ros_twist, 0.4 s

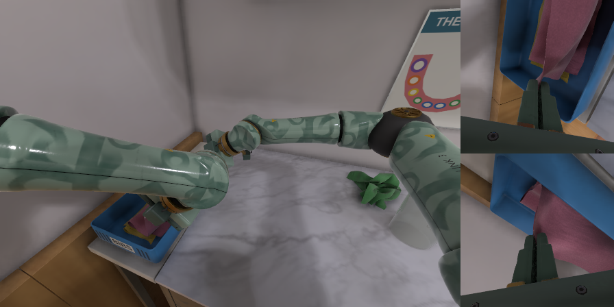R 678 -137 108, 54 56 -63, -81 12 -58, 2. L 530 17 109, 50 49 -71, -50 -50 -70, 2. Base. Head -25 32. Camera 227 -38 425, 77 -36 -53, -42 -91 0

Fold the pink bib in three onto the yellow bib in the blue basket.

right_twist: {linear: {x: 0.045, y: 0.048, z: -0.063}, angular: {x: -0.38, y: 0.20, z: 0.07}}
right_gripper: {position: 0.004}
left_twist: {linear: {x: 0.045, y: 0.045, z: -0.062}, angular: {x: -0.22, y: 0.20, z: 0.00}}
left_gripper: {position: 0.003}
cmd_vel: {linear: {x: 0.000, y: 0.000}, angular: {z: 0.000}}
head: {pan: 0.00, tilt: 0.00}
